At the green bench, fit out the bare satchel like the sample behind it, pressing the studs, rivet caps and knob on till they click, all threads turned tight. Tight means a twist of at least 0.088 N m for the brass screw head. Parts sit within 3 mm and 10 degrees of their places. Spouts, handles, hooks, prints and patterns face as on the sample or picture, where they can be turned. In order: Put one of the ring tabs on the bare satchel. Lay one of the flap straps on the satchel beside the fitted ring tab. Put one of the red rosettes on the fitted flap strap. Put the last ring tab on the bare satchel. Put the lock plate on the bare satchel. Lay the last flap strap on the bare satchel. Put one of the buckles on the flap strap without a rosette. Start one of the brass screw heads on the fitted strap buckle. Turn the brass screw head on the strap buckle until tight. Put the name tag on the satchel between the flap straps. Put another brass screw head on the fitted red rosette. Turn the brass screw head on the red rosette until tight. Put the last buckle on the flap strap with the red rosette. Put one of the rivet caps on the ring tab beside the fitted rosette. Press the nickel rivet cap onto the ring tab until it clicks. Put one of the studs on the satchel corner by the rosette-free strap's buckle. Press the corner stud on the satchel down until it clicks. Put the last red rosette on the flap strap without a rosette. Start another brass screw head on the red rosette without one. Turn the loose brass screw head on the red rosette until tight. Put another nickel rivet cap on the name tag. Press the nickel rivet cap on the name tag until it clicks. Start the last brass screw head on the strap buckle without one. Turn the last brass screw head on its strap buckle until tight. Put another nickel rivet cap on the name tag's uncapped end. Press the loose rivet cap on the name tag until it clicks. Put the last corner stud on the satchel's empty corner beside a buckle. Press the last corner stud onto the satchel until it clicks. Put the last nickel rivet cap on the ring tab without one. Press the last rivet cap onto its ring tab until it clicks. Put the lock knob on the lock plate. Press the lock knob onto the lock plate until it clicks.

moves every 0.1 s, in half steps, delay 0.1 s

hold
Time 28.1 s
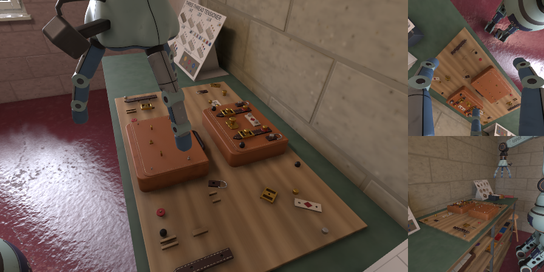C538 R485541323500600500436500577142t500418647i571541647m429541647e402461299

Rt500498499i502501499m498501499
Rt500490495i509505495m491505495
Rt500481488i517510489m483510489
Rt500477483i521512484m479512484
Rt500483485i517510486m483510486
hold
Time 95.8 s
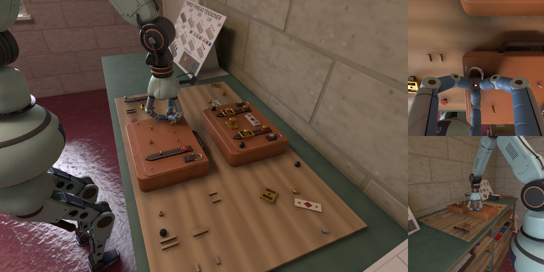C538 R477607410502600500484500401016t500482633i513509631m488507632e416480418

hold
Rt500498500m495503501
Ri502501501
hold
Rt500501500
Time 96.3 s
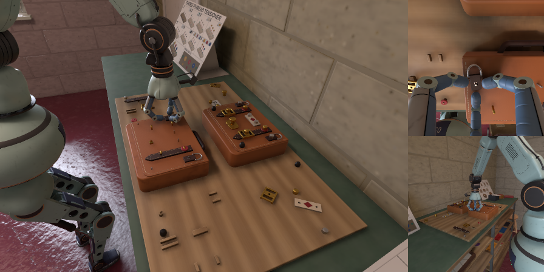C538 R477607410502600500484500401027t500477632i518511631m481511633e416480418

Ri501500501
hold
hold
hold
R499498502t500499500i501501500m499501500
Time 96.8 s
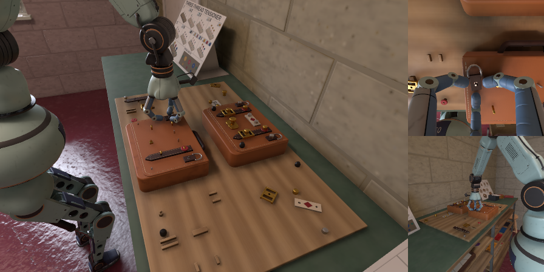C538 R477607410502600500484500401028t500478632i519511632m481511633e416480418

R503486507t500492500i507504500m493504500
R509476516
R520480538
R532490563502502501500
R542502583
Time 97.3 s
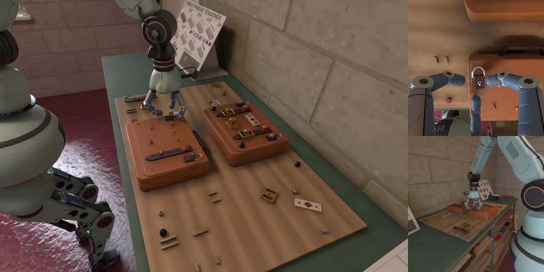C538 R480603416502600500483501401043t500470632i525515632m475515633e416480421

R549508595
R553510600500502500500
R553510600
R553512600501502498500
R553512600
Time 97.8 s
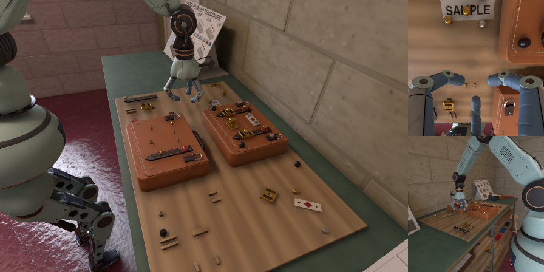C538 R492605439501600500482500402044t500470632i526515632m474515633e422488430

R551510599503502499500
R551510599
R553510600501502498500
R553510602
R553510600501502498500
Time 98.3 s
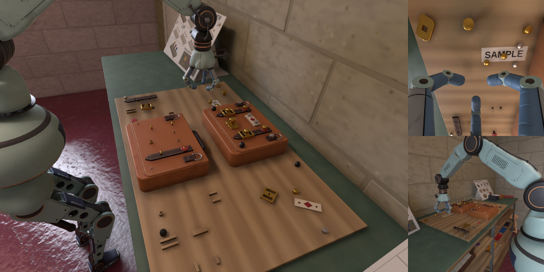C538 R506608466501600500480501402044t500470632i526515632m474515633e432503442

R551510596501502498500
R544508584501502498500
R537506567503502499500
R527504548
R521504534
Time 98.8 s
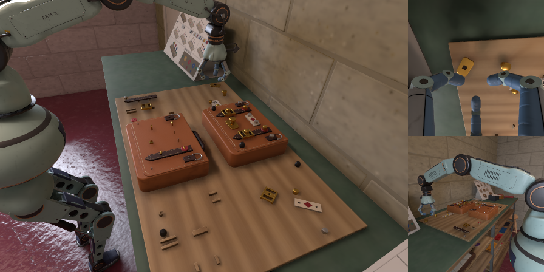C538 R518610491501600501478501402044t500470632i526515632m474515633e440532454

R512502518
R504500505
hold
hold
R497514501499500502500
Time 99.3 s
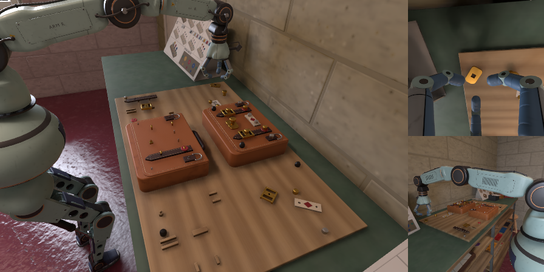C538 R520610495502600501478501402044t500470632i526515632m474515633e441537455

R496528499
R494534501499500502500
R496530499499500502500
R496532499
R497532501
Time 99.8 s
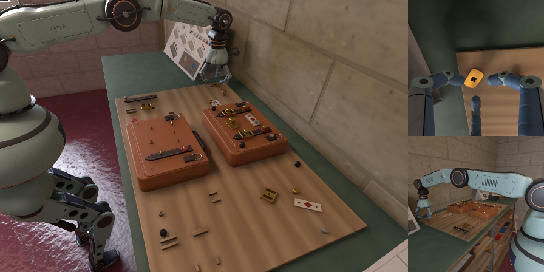C538 R519618494500600500478500402044t500470632i526515632m474515633e442541456

R499524502
R500514500
hold
hold
R500502500
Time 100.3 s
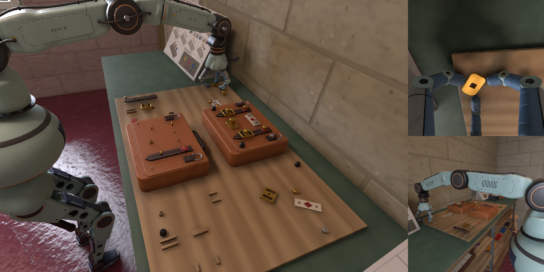C538 R518622495500600500478500402043t500470632i526515632m474515633e442542456

hold
hold
hold
Rm499501500
Rt500503500i496498500m504498500
hold
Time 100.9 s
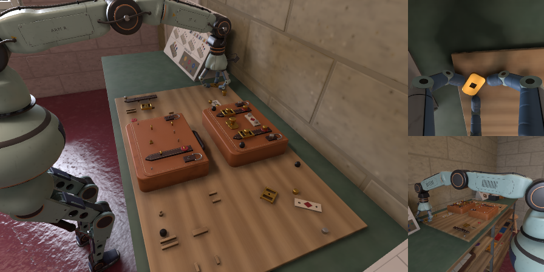C538 R518622495500600500478500402043t500470632i526515632m474515632e442542456

Rt500506500i496498500
Ri496498500m504498500
Rt500501499i498499499m502499499
R500502500t500501499i496497498m504497498
hold
R500502500t500503499m504498499
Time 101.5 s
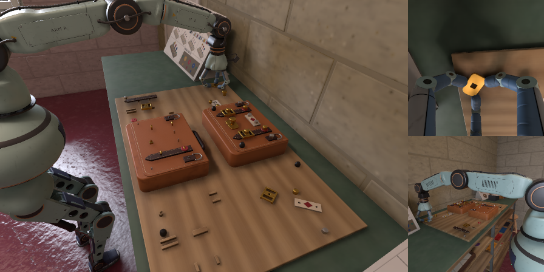C538 R518622495500600500478500402033t500475632i521512632m479512632e442542456

Ri495497498m505498498
Rt500504499m505497498
R500504500t500505498i494496497m506497497
Ri493496497m507496497
hold
Rt500506498i492495496m508495496
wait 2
R500494500
R498486496499498502500
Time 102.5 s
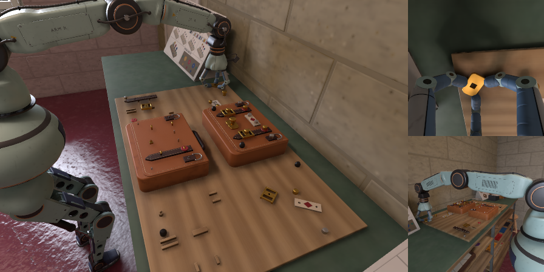C538 R518622494500600500478500402032t500475632i520512632m480512632e442542456

R492474480500490500500
R484470460500480500500
R471468436500466500500t500506496i495495496m505495496
R464474419500454500500i495495497m504495497
R457474407500446500500i496495497
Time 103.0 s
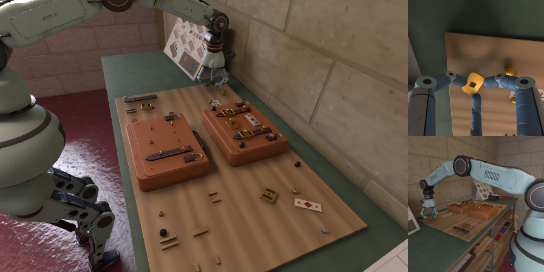C538 R514616484500600500497500400032t500474633i519512632m480512632e439526452

R455478403499442502500
R456478402499440502500t500506497m503495498
R456478402499440502500i497495498
R456478402499440502500
R456478402497440501500
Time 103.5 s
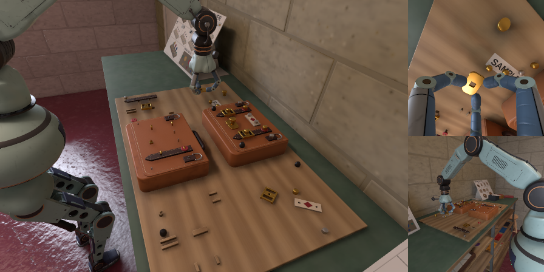C538 R502608455500600500554500416032t500474633i519512632m480512632e430498437

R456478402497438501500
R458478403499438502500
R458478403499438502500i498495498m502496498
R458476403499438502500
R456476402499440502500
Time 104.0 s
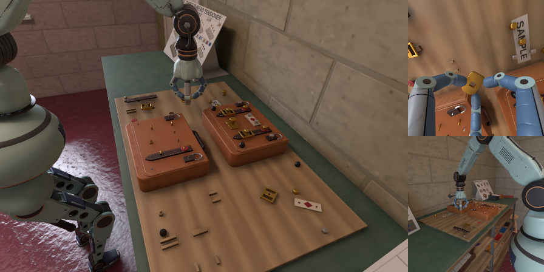C538 R490602428500600500592500460032t500474633i520511632m480511632e421485425

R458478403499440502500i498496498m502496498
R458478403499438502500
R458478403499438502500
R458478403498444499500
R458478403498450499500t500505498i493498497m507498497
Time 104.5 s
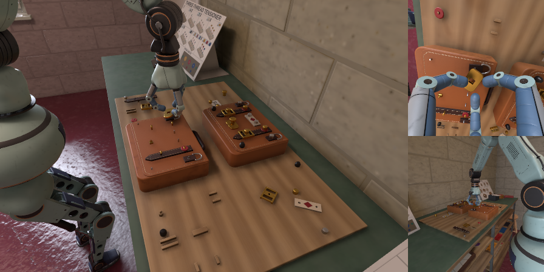C538 R480597404500600500600500509027t500478631i519509631m481509631e414479417

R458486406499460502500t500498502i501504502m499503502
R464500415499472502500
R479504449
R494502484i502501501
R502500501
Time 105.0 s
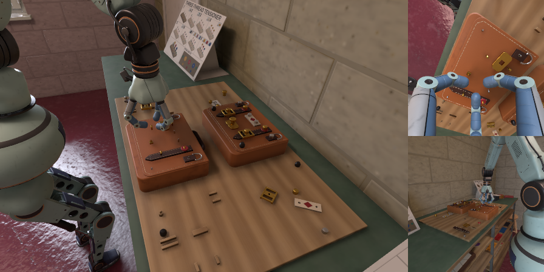C538 R472595384500600501594500534029t500477632i519512632m481511632e409475408

R500500500500500500500t500498500i502501500m498502500
R501500506500490500500t500494500i506503500m494504500
R505500518500478500500i505503500m495503500
R509500526500462500500
R509500526500450500500
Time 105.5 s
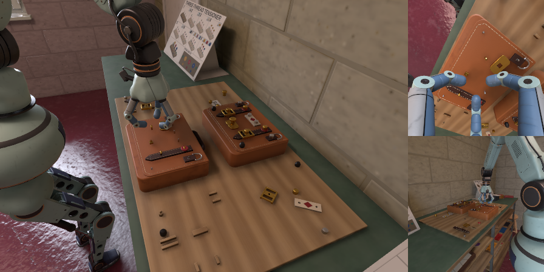C538 R473595388500600501587500549041t500472632i524514633m476514632e409476410

R507502525500438500500
R507502525500428500500
R507502525500426500500
R507504525500426500500
R507506525500426500500
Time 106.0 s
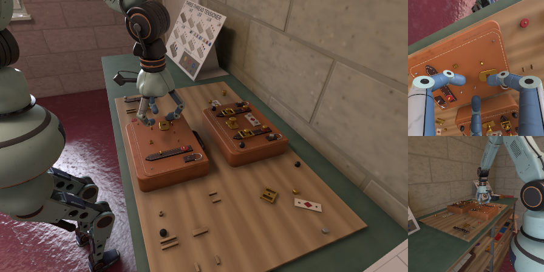C538 R475595394499600500540500592041t500471632i525515633m475514632e410476412

R508508523500424500500
R507512522500428500500
R505516518498434499500
R502520511498448499500
R501522506500462500500
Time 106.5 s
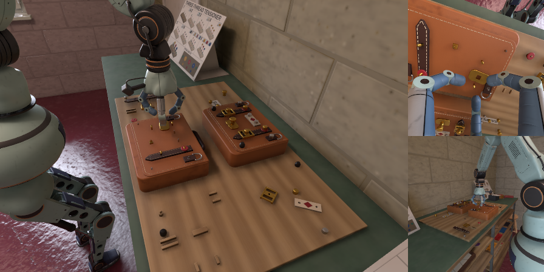C538 R476599400500600499479501598041t500471632i525515633m475514632e412478414

R502516501500478500500
R501506498500492500500
hold
hold
R499512502
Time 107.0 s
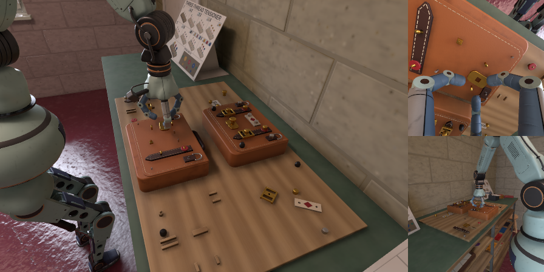C538 R476601400500600499470500595041t500471632i525515633m475514632e414479414

R499522502
R500526500
R498524499
R497520501
R500514500
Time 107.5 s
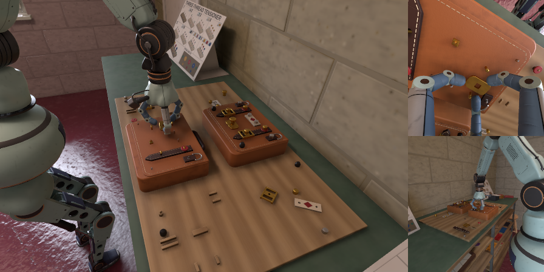C538 R476607400499600499470500595041t500471632i525515633m475514632e417481414

hold
hold
Rt500506500i496498500m504498500
hold
Ri496498500
Rt500503501i496498501m503498501
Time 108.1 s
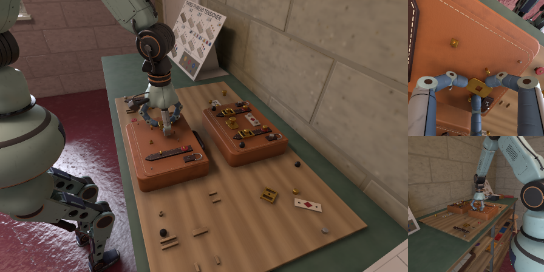C538 R476608400500600499470500595033t500477632i521513632m479513632e417481413

R499502502i497498501m503498501
Rt500498500i500499500m500499500
R500504500t500500498i496498498m504498498
Rt500504496i493496495m507497495
R500502500t500506497i491496495m509496495
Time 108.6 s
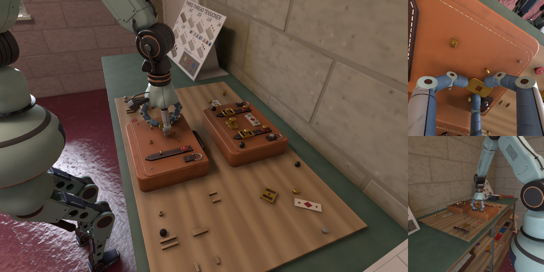C538 R476608400500600500470500595031t500477631i521511632m479511632e417481413

Rt500505498
hold
hold
R500498500t500503499
R500494500
R500488500m510497495
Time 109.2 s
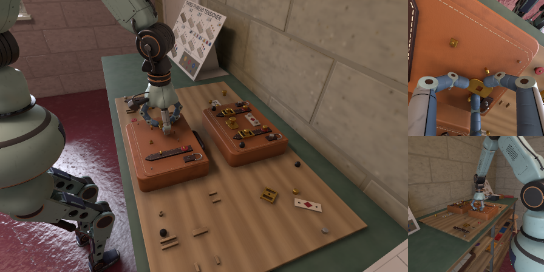C538 R476607400500600499470500595030t500478631i521511632m479511632e417481414

R501482498
R501480498i490497495
R498480496
R492476480502496501500
R487474459500494500500m510498495
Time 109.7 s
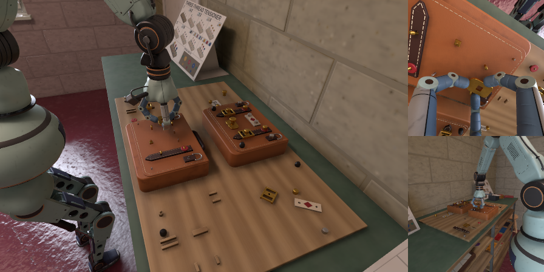C538 R476603399500600500469500595030t500478631i521511632m479511632e414479414

R480480440500492500500
R477490431500490500500
R479502432500492500500
R482512441498494499500
R489518466
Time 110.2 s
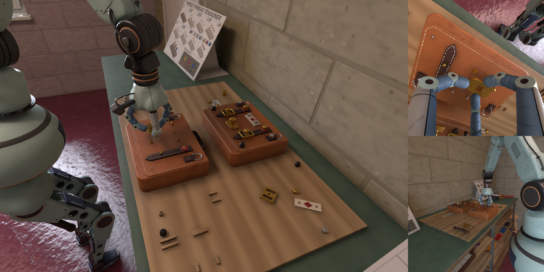C538 R471600383500600500463500593030t500478631i521511632m479511632e411477408

R496520488
R498514499
Rt500502499
hold
Ri489498494
R502500501
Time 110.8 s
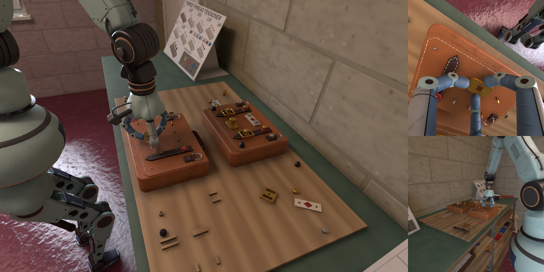C538 R470603380500600500462500592030t500478631i521511632m479511632e412478405

R503504499497500501500m510499495
R504506498494502501500
R501506498
R500506500
R500506500m511499495
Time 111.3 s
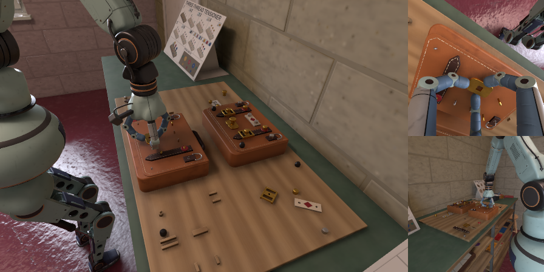C538 R470604379500600497463503593030t500478631i521511632m479511632e414479406

R500508500t500501500
R500510500
R500510500
R500510500
R500508500
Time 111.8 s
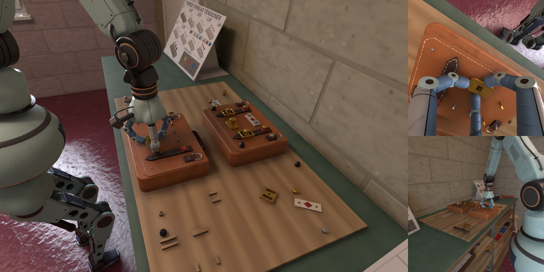C538 R470607379500600497462503593030t500479632i521511632m479511632e415480405

R500504500
hold
hold
R500498500i494499497m506499497
Rt500500499i499500500m501500500
R500498500t500498500i502501500m498501500
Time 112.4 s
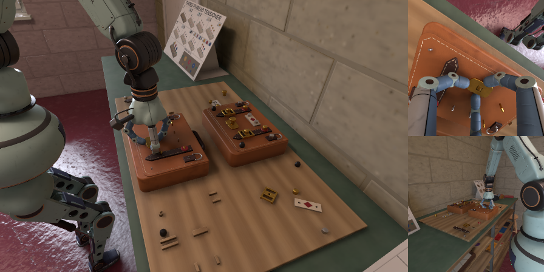C538 R470607379500600497462503593030t500479632i521511632m479511632e415480405

Rt500495500i504502500m496502500
Ri503502500m497502500
Rt500496501
R500496500
R500482500
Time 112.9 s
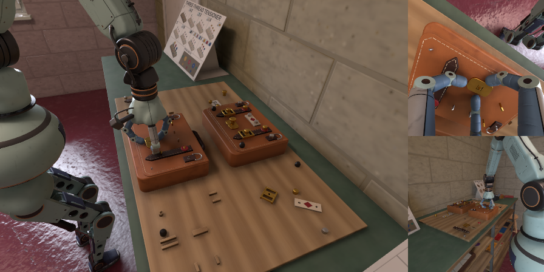C538 R470607379500600497462503593038t500473632i524513632m476513632e415480405

R499468504500502500500
R492462522500514500500i500501500
R488466543500528500500m500501500
R483480556500546500500
R480496564502560501500
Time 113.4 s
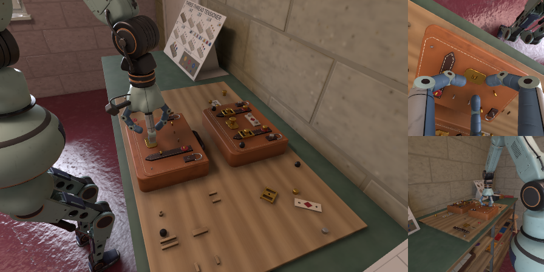C538 R468599385500600497476503597039t500472632i524514632m476513632e408475410

R482506565502570501500
R482508565502578501500
R481508567500582500500
R482510565500582500500
R482510565500580500500
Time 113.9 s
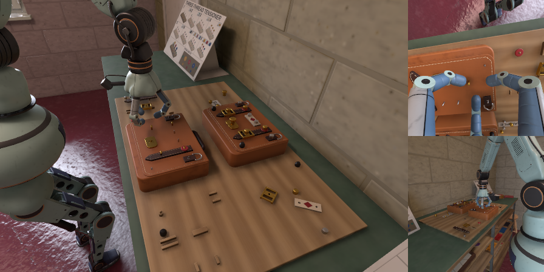C538 R463600403498600497544503590039t500472632i524514632m476514632e405473417

R482510565500582500500
R482510565502582501500
R482510565503582499500
R480508564501580498500
R480508564500580500500
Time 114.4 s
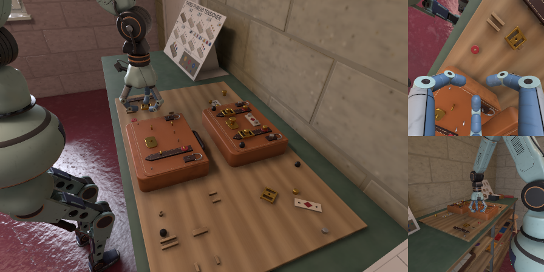C538 R458603419497600499591503542039t500472632i524514632m476514632e404473422

R482510565502582501500
R482510565502582501500
R483508564500582500500
R483508564500582500500
R482508565501582498500
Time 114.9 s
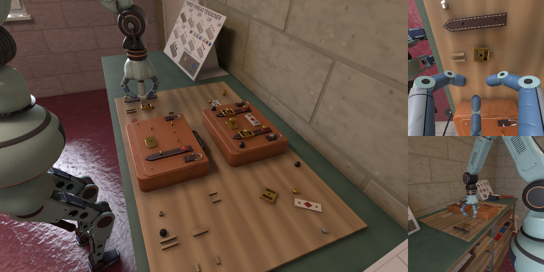C538 R453605437497600500595503468039t500472632i524514632m476514632e402473429

R479510566503580499500
R480510564502574501500
R481508562502568501500
R486506551500554500500
R491506535500536500500
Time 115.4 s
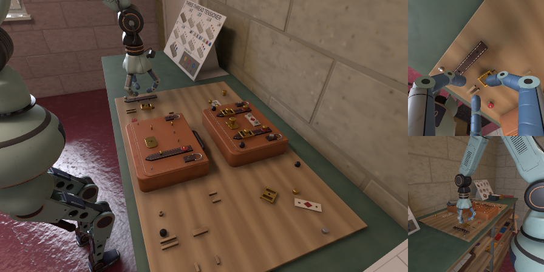C538 R447608456498600502547502412039t500472632i524514632m476514632e400474436

R495504518502520501500
hold
hold
hold
R498512499
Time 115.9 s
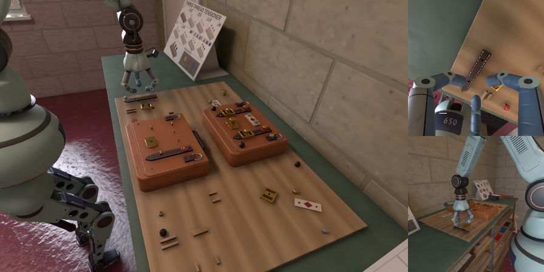C538 R446608459498600502535503406039t500472632i524514632m476514632e401474437

R497524501
R497530501
R497532501
R497532501
R497528501
